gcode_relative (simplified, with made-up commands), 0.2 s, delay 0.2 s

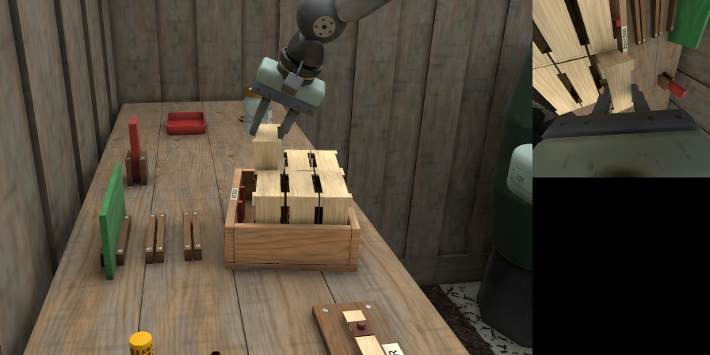R 638 -37 170, 31 -32 -89, 91 -15 38, 35. Camera 779 827 437, -15 -92 -37, -99 16 1

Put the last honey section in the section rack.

G91 G1 X-0.6 Y0.1 Z-17.4 A0.0 B0.0 C0.0 S30.3
